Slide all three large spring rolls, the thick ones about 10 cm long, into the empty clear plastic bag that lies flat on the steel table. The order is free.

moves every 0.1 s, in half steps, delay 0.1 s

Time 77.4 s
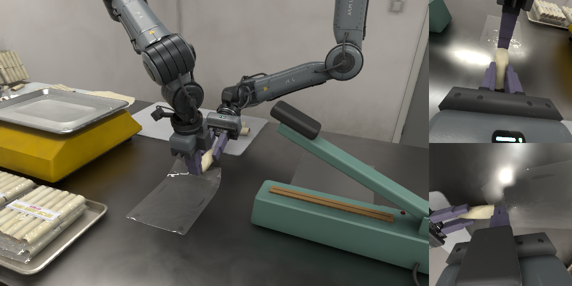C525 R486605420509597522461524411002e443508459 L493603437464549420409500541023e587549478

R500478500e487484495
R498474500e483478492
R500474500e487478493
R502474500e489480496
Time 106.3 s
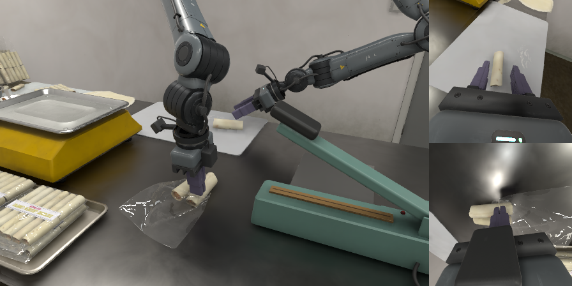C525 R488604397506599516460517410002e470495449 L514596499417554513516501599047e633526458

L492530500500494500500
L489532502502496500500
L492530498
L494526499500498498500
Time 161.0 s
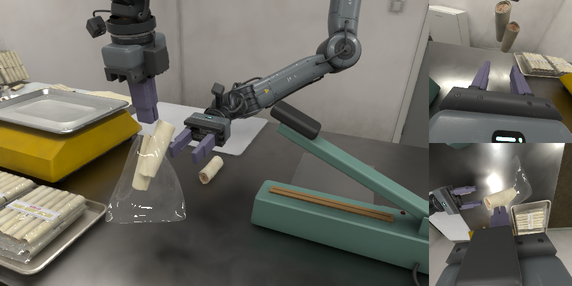C525 R469553376506599512456514411002e435458429 L481581396454518413412500547045e581543474

L477484463
L479484463500500502500
L482484468
L483484472
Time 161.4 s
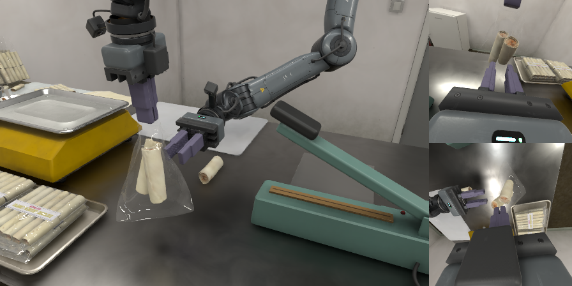C525 R469553376505599512456514411002e435458429 L476578389454517413412500547019e575540471

L487484475498500500500
L488484479
L491484484498500502500
L494484489
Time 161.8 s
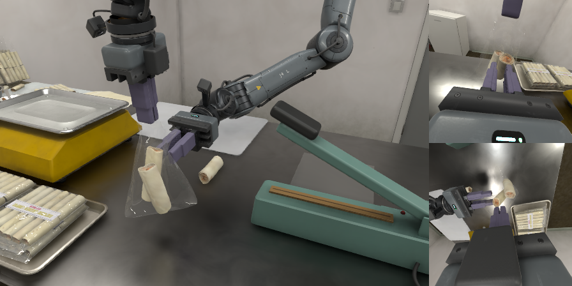C525 R469553376505599512456514411002e435458429 L473575383454516413412500547019e572538468

L497486493
L497484495
L499484496498500502500
L498484498
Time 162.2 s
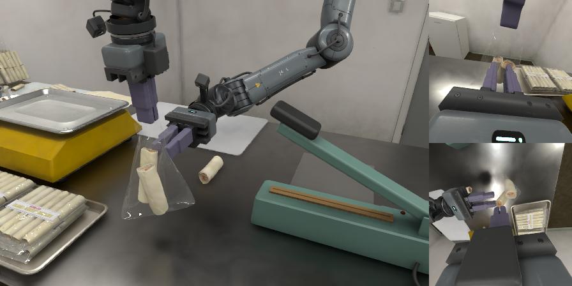C525 R469553376506599512456514411002e435458429 L472571381453515413412500547019e571537467

L500486500
L500484498
L500484498498500502500
L500486500
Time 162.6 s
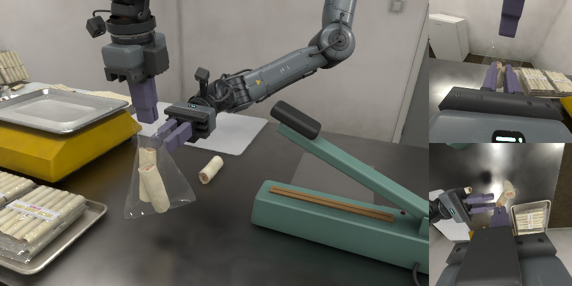C525 R469553376506599512456514411002e435458429 L472568381453514413412500547019e572537466

L500490500
hold
hold
hold
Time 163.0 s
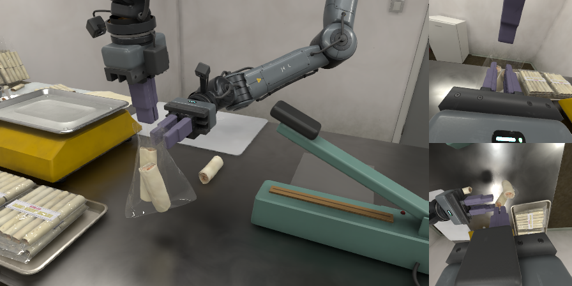C525 R469553376506599512456514411002e435458429 L472566381453512412412500547019e573537466

hold
L505504513500500498528
L511506525
L516508532502500498500
L518506532
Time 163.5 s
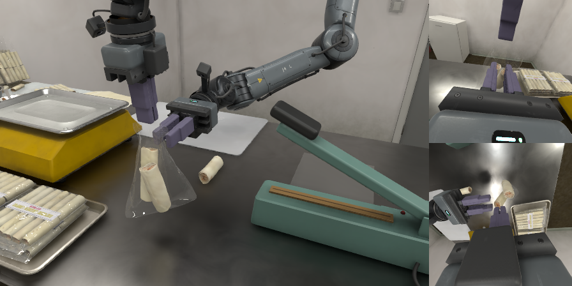C525 R469553376506599512456514411002e435458429 L473566384453513412412501547019e575538466

L520506535502500500500
L521508539504500499500
L520506543505500497500
L520506543
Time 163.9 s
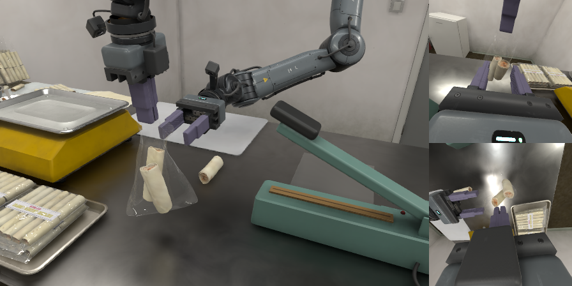C525 R469553376506599512456514411002e435458429 L478568392453516413412500547047e581540470

L513504527502500500500
L504502509
hold
hold
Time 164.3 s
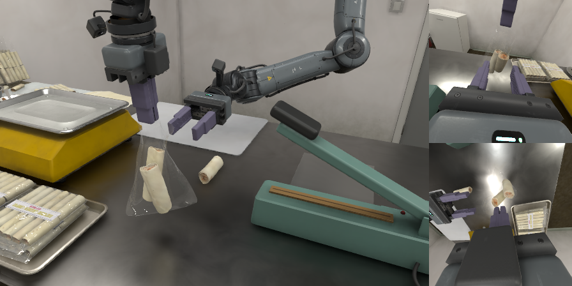C525 R469553376506599512456514411002e435458429 L481569398453518413412500547047e585542472

hold
hold
L498492487498500500533
L497486475
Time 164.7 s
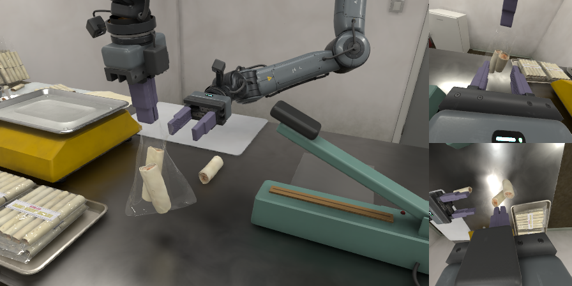C525 R469553376506599512456514411002e435458429 L481568398454518413412500547047e585542472

L494486468
L494490470498500502500
L491492472
L490492471
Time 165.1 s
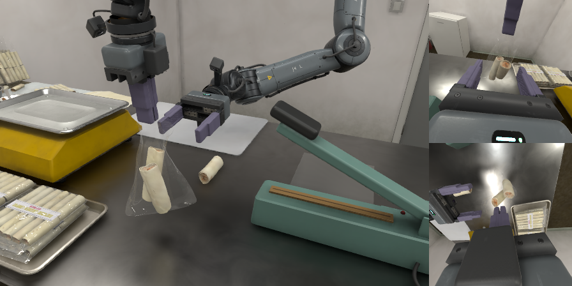C525 R469553376505599512456514411002e435458429 L479566391453516413412500547080e584540469

L488494471
L485496472498500502500
L483496472
L485498474
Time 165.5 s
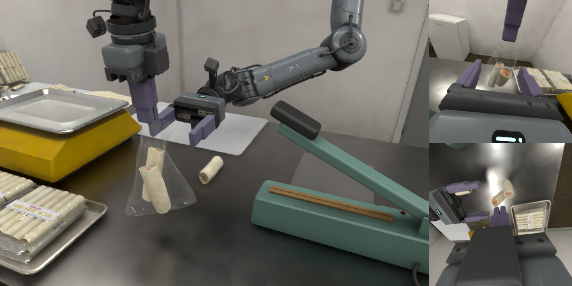C525 R469553376505599512456514411002e435458429 L476565385453514413412500547080e580539466

L491498484
L499500494
hold
hold
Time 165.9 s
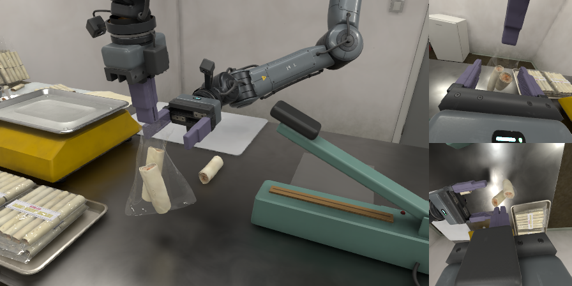C525 R469553376506599512456514411002e435458429 L475564382453514413412500547080e577537465

L500500500500500500460
L500500500500500500460
L500500500500500500460
hold
L500500500500500500460
L500500500500500500460
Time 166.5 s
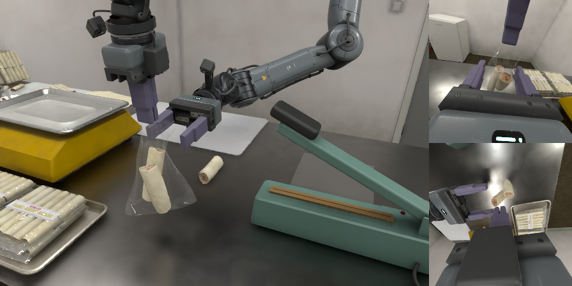C525 R469553376506599512456514411002e435458429 L475564382453514413412500547057e577537465

L500500500500500500490
L500500500500500500490
L500500500500500500490
L500500500500500500491
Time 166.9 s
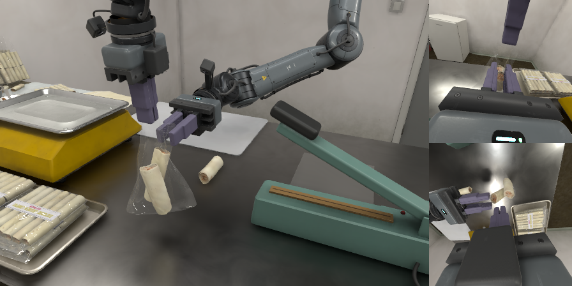C525 R469553376506599512456514411002e435458429 L475564382453514413412500547017e577537465

L500500500500500500490
L500500500500500500490
L500500500500500500495
hold
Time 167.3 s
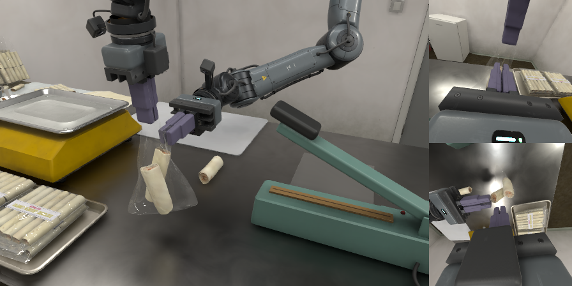C525 R469553376506599512456514411002e435458429 L475564382453514413412500547006e577537465

L500500500500500500491
L500500500500500500492
L500500500500500500495
hold
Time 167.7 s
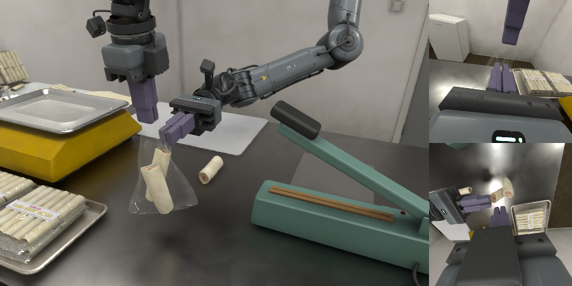C525 R469553376506599512456514411002e435458429 L475564382453514413412500547008e577537465

hold
hold
hold
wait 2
L500490500
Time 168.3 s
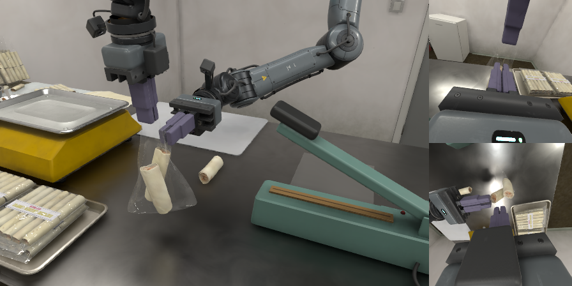C525 R469553376506599512456514411002e435458429 L475565382453515413412500547006e577537465

L500482502498500502500
L500480500
L500482502
L500482502498500500500
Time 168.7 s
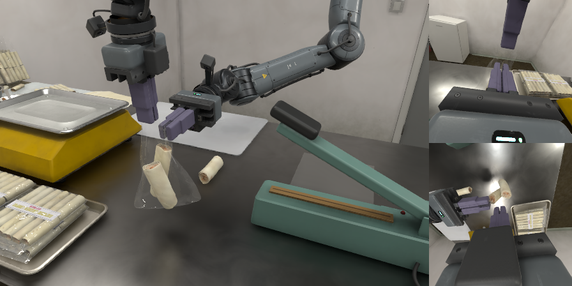C525 R469553376506599512456514411002e435458429 L475562382453513413412500547006e578537465

L500482502498500502500
L500480502498500502500
L500480502
L500482500498500502500
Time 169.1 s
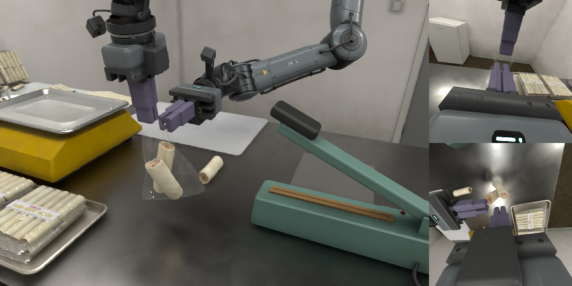C525 R469553376506599512456514411002e435457429 L475558382453512412412500547006e579537464

L500480500
L500488500
hold
hold
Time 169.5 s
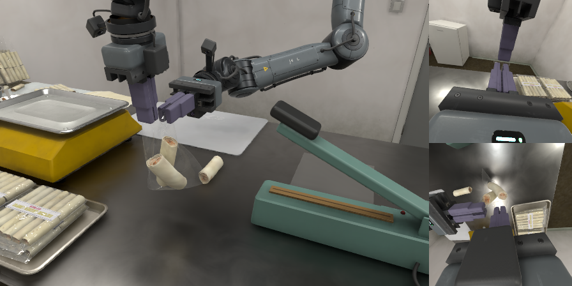C525 R469553376505599513456514411002e435457429 L475554383453511412412500547006e579537463

hold
hold
hold
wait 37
L500512500
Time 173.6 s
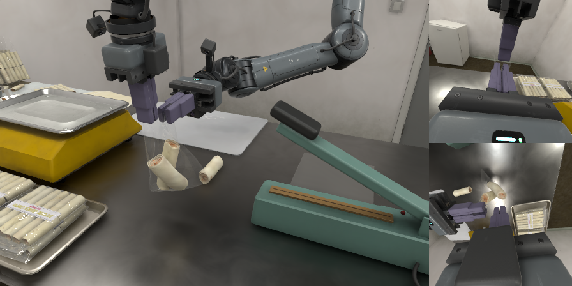C525 R469553376506599512456514411002e435457429 L475554383453511412412500547006e579537463

L502522500502500498500
L502528500
L500528500502500498500
L500526500502500498500
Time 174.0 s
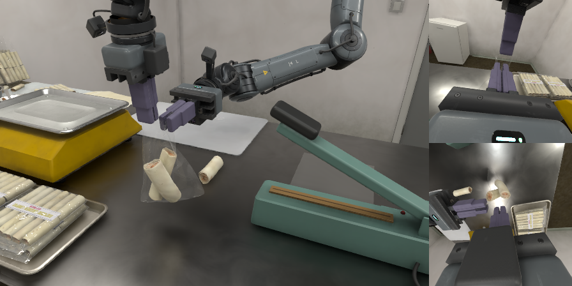C525 R469553376506599513456514411002e435458429 L475559383453512412412500547006e579537464

L500524500502500498500
L500516500502500498500
hold
hold
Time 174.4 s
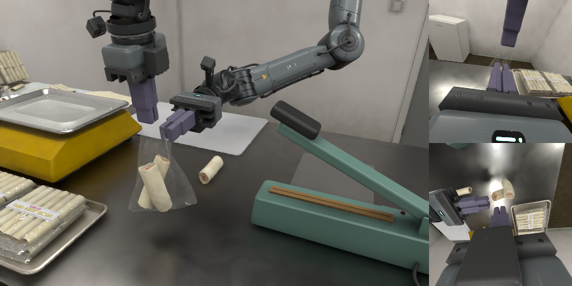C525 R469553376505599513456514411002e435458429 L475563383454514413412500547006e578538465

hold
L500500500500500500540
L500500500500500500540
L500500500500500500540
L500500498500500500540
L500500498500500500540
L500500500500500500532
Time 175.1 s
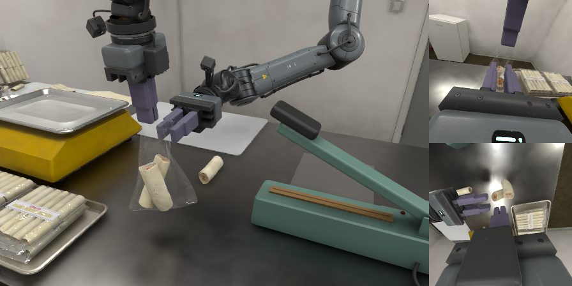C525 R469553376506599512456514411002e435458429 L475563383454514413412500547027e578538465

hold
hold
hold
hold
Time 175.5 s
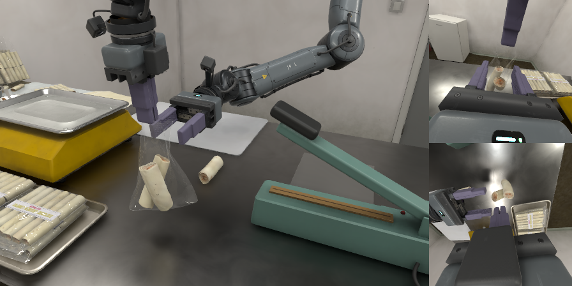C525 R469553376505599512456514411002e435458429 L475563383454514413412500547051e578538465

hold
L502500502
L503500505
R498500498 L507502514502500498500
R497500495498500502500 L510504522
R494502489491500502500 L516508534504498499500
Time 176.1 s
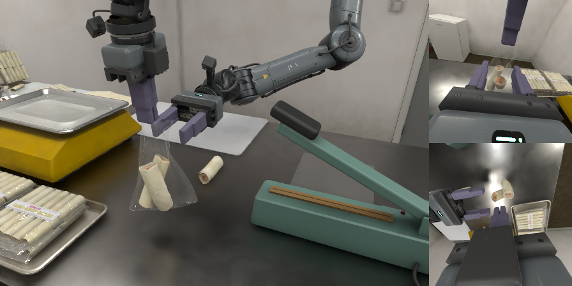C525 R469553375505599512456514411002e435458429 L476563384454515413412500547051e579538466

R488502481487500505500 L519512545507498497500
R481504474482500509500 L524516554509498496500
R477504465475500511500 L529522559509496494500
R475508464475500513500 L529530567511496494500
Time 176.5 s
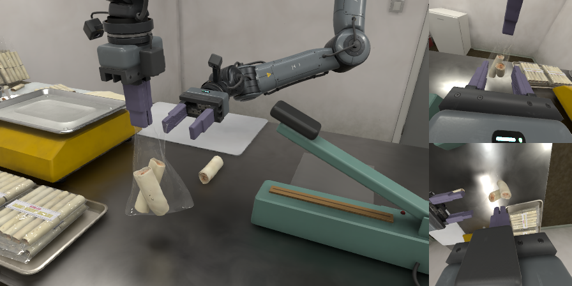C525 R466554371501600503456503410002e433457430 L480566394455521413411500546051e584541470

R476512467475500511500 L532536572514496493500
R482518476480500508500 L534542574516496493500
R487520485486500507500 L534544574516496493500
R494524499 L532546572516496493500
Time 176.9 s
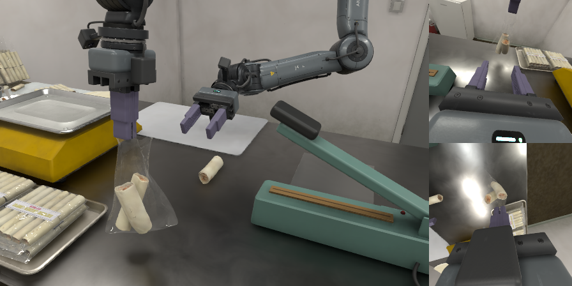C525 R461557364493599486456484412002e430458431 L488574410459532415410500543051e591545478

R503526513500500500500 L531548568516496493500
R509524524505500497500 L528552561516498493500
R514522529509500496500 L523552556516498493500
R518518534514500493500 L519554545514498493500
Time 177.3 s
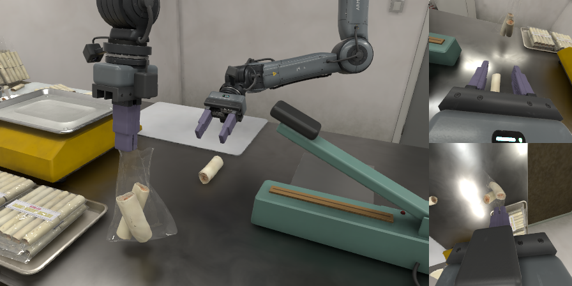C525 R462563367492599485456483412002e430461431 L495585425463544419409500541051e595547487

R520516541516500491500 L515554538513500495500e505504513
R520518543516500493500 L508534522509500496500
R522520541516500493500 L503510505502500498500
R521522539516500493500
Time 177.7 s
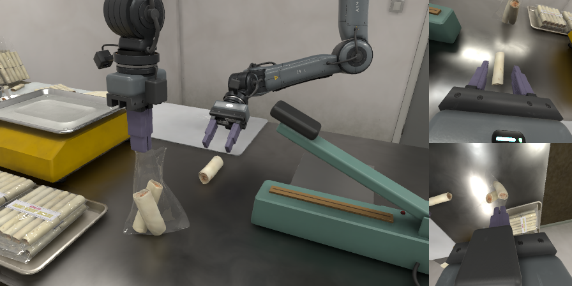C525 R466567375498600496456495410002e429464431 L498595433466553423409500541051e597548490

R521526539516500493500e507514495
R521528537514500493500e506512499
R519530537511500494500
R517532536511500494500
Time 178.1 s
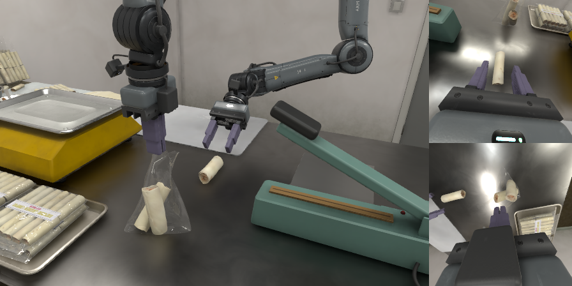C525 R471573384503600507456507411002e430467431 L498595433466553423409500541051e597548490

R516530532511500494500
R516530530511500494500
R517528528511500494500
R515530528511500494500
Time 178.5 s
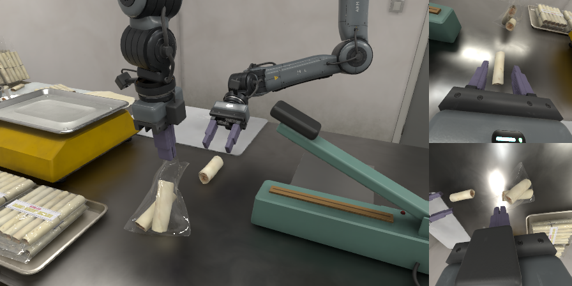C525 R474580391507599515456517412002e431472431 L498595433466553423409500541051e597548490

R512530523511500494500
R511528525511500494500
R512526523509500496500
R509518514
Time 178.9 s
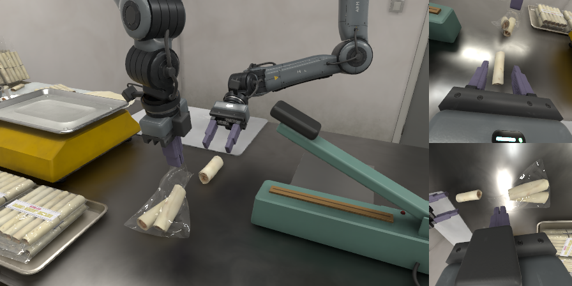C525 R477586397512596524457527414002e433477430 L498595433466553423409500541051e597548490

R503506505
hold
hold
L498516500496496501500
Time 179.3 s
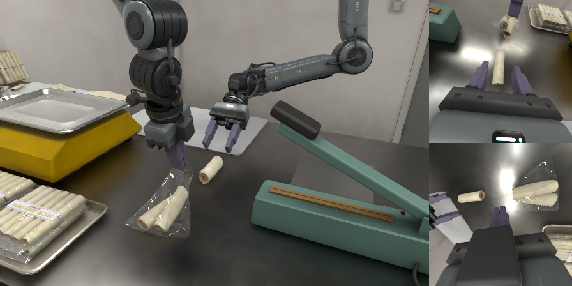C525 R479588399512596526458529414002e434479430 L498595433465553423409500541051e597548490

L498532498491492502500
L498536498493494503500
L498534498495494503500
L500530498496496501500
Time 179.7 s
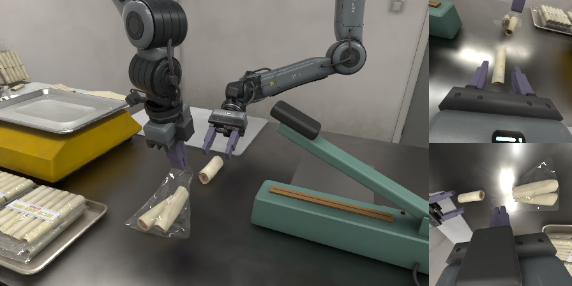C525 R478588399512596526458529414002e434479430 L498600433468549419407500537051e593549492

L498526502
L502516500
hold
hold
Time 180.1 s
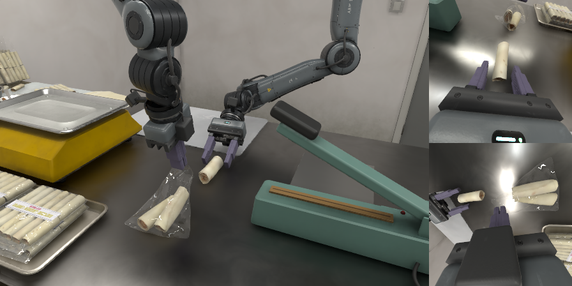C525 R479588399512596526458529414002e434479430 L498606432469548418407500535051e590549494

hold
L500500500500500502497
L500500500500500502496
L500500500
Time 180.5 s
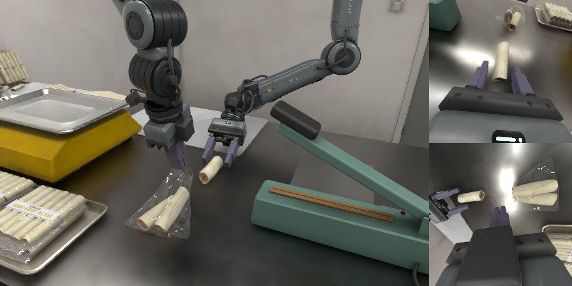C525 R479588399512596526458529414002e434479430 L498606432469547418407500536051e590549494

L500500500500500500497
hold
L500500500500500500497
hold
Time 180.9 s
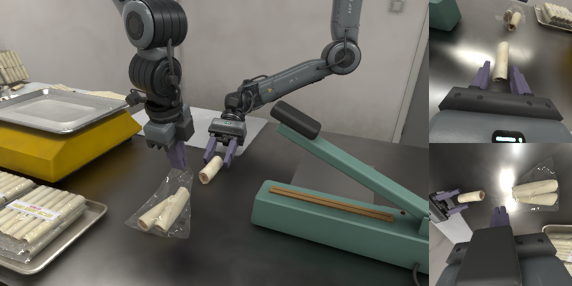C525 R479588399512596526458529414002e434479430 L498606432469547418407500536042e590549494

L500500500500500500497
hold
L500500500500500500497
hold
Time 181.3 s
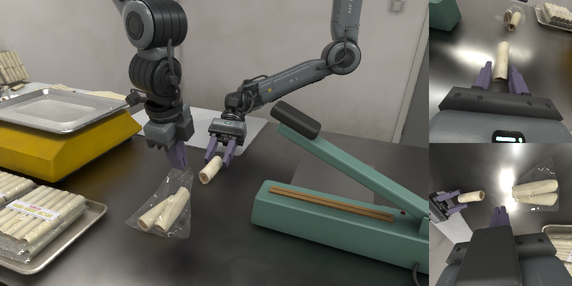C525 R479588399512596526458529414002e434479430 L498606432469547418407500536036e590549494

L500500500500500500497
hold
L500500500500500500497
hold
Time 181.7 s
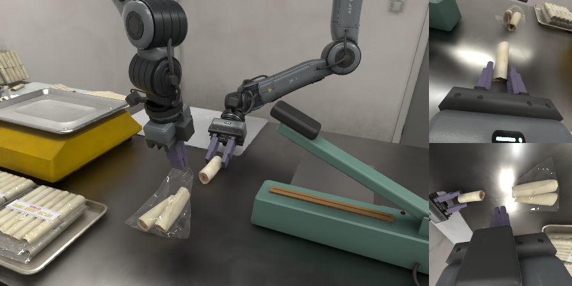C525 R479588399512596526458529414002e434479430 L498606432469547418407500536030e590549494

L500500500500500500497
hold
L500500500500500500497
hold
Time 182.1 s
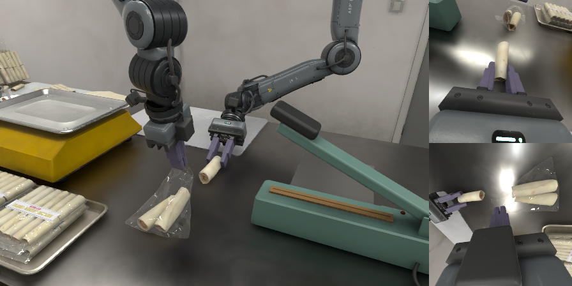C525 R479588399512596526458529414002e434479430 L498606433469547418407500536024e590549494

L500500500500500500497
hold
L500500498500500500497
hold
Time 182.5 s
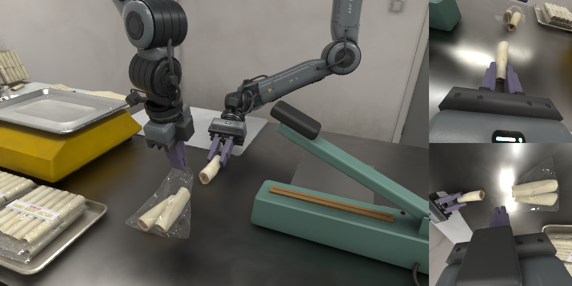C525 R479588399512596526458529414002e434479430 L498606433469547418407500536021e590549494

hold
L500500500
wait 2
R500500500507502497500 L500484502500504498500
R500500502511506494500 L500468502502508498500
R500500500511508494500 L503462496505510497497
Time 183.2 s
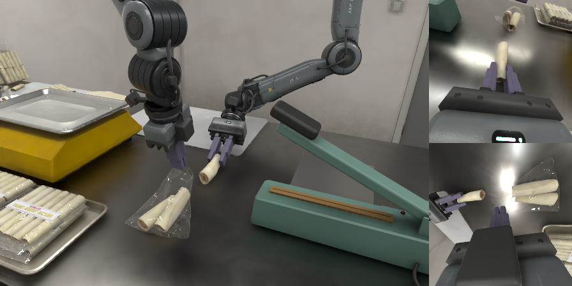C525 R478588399513595528457531415002e435479430 L498605433468548418407500537020e591549493

R498498500509506494500 L502464492507514497496
R498498502509506494500 L498466489507516497508
R498500502511506494500 L501468486507516495500
R498500502511506494500 L499468484509518496497
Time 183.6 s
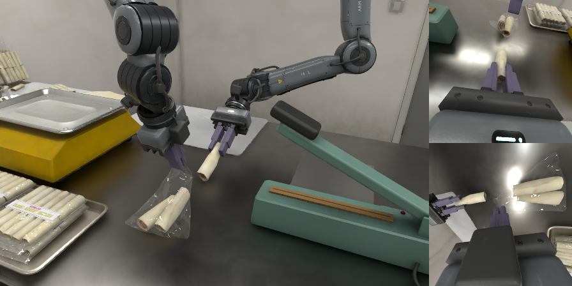C525 R478588399519592534454539420002e436481430 L498597431461552424411500546018e599547488

R500500502511506494500 L501472484509518496500
R500500502507504497500 L500482488507512497500
R500500500502502498500
hold
